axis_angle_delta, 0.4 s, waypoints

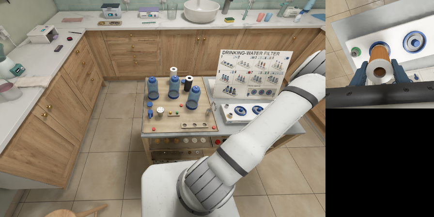R 418 -580 137, 0 0 -100, 26 97 0, 48. Base. Camera -2 143 703, 60 -6 -80, -10 -100 0

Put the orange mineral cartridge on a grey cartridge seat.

position: 0.0 0.0 -0.1; rotation: -0.94 0.31 -0.14 0.4; gripper: 5.9
base: 0.0 0.0 0.0
